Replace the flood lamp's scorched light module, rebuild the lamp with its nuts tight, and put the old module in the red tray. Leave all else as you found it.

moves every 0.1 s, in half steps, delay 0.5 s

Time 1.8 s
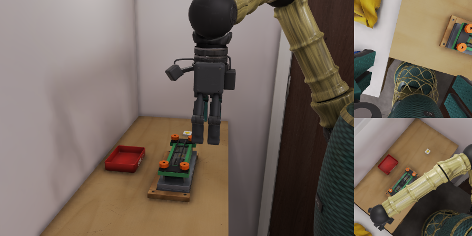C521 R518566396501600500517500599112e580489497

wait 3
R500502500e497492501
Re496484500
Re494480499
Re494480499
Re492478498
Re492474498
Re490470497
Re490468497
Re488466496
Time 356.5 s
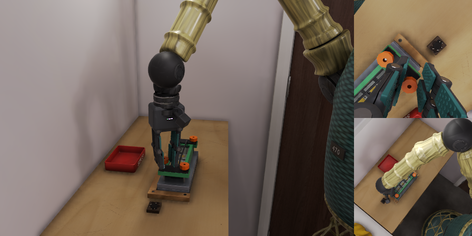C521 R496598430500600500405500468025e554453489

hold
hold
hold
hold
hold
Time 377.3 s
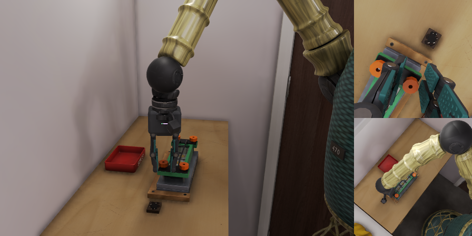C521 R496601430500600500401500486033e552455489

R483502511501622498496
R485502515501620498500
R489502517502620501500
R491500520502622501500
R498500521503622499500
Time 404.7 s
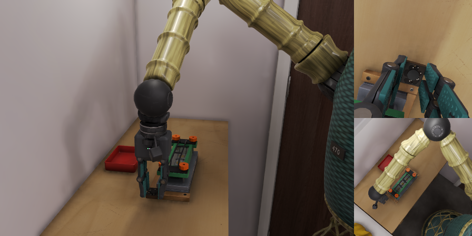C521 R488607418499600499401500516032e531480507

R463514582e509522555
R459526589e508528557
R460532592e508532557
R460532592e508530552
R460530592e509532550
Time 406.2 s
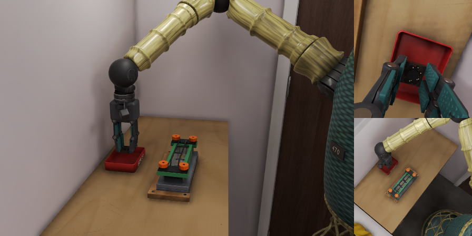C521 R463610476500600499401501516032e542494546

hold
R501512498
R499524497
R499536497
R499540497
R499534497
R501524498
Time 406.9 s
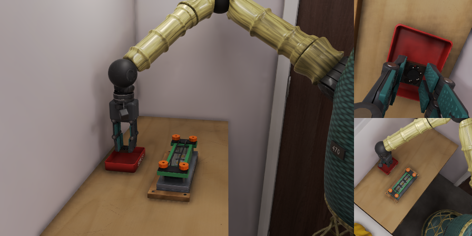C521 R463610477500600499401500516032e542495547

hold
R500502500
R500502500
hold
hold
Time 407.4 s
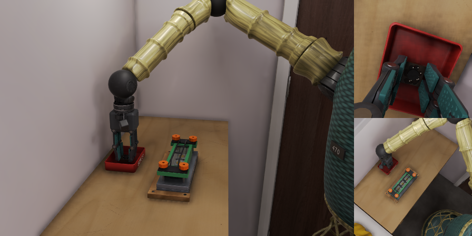C521 R463619476500600499401501516032e539498545

Re500478479
R501504498e497452451
Re497442435
Re498442428
Re497446426
Re498448424
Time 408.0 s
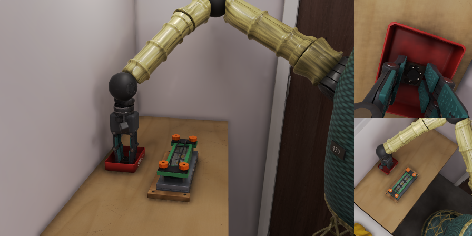C521 R463620476500600499401500516032e539498545

Re498454424
Re498460424
Re496464423
Re498468424
Re498472424
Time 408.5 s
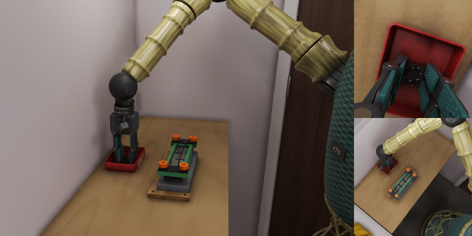C521 R463620476500600499401500516032e538482525

Re498476424
Re498480428
Re498484428
R501504498e497488430
Re498490431
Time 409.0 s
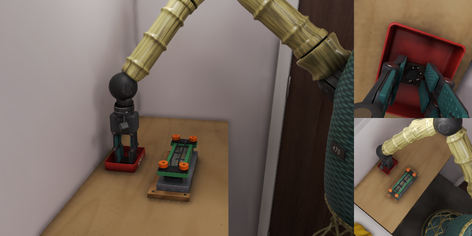C521 R463620476500600499401500516032e537472506

Re497494430
Re497496442
hold
hold
hold
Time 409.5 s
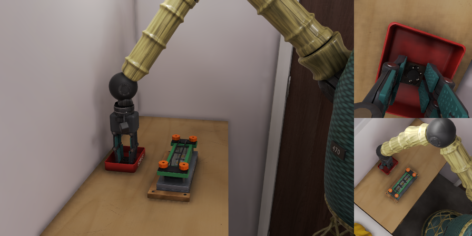C521 R463620476500600499401500516032e537468488

R501506498503500499510
R501504498503500499508
R501488498
R503460499
R512426499
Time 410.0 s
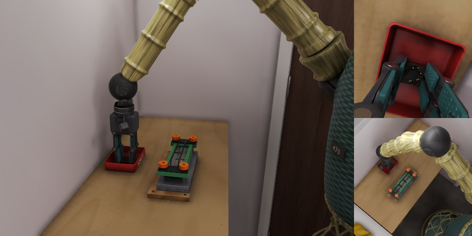C521 R462620476500600499401500516032e537467482

R519406499500500500514
R532398499
R546398500500500500523e582436499
R550400500
R548408499501500498504
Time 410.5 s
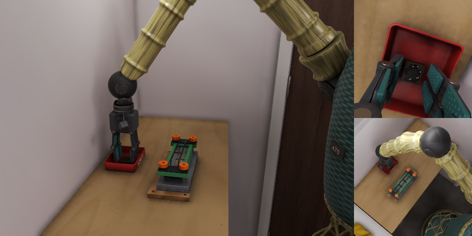C521 R463617476500600500401500516041e539465480

R538428500
R524452502
R512476499
hold
hold
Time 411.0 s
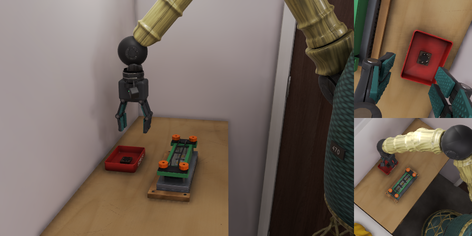C521 R472590476499600500401499516066e559449481

hold
hold
hold
R500500500
hold
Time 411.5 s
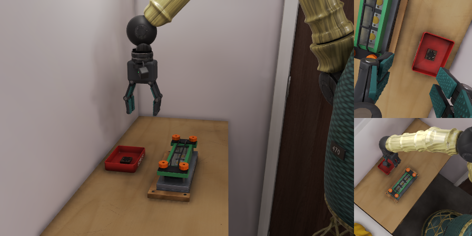C521 R478579476500600500401500516070e569443481

hold
hold
hold
hold
hold
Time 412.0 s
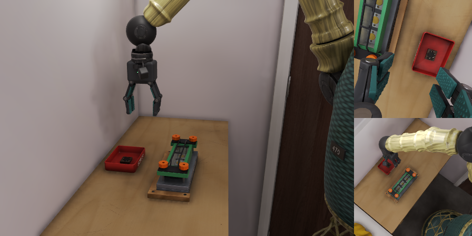C521 R478579476500600500401500516070e569443481

hold
hold
hold
hold
hold
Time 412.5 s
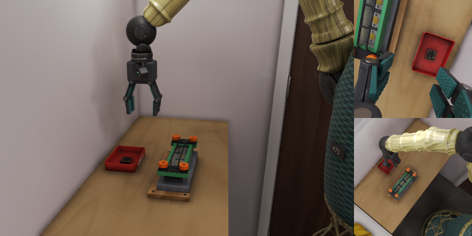C521 R478579476500600500401500516070e569443482

done
